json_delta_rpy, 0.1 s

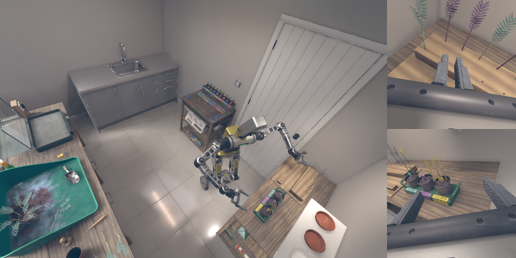R 568 -210 187, 61 75 -26, 77 -63 0, 110. L 413 665 116, 66 61 -43, 68 -73 0, 13. Base. Camera 805 -892 1475, -62 30 -73, 33 94 11

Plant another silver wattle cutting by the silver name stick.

{"left": {"position": {"x": -3.0, "y": 21.9, "z": -1.3}, "rotation": {"roll": 0.0, "pitch": 0.0, "yaw": 0.8}}}
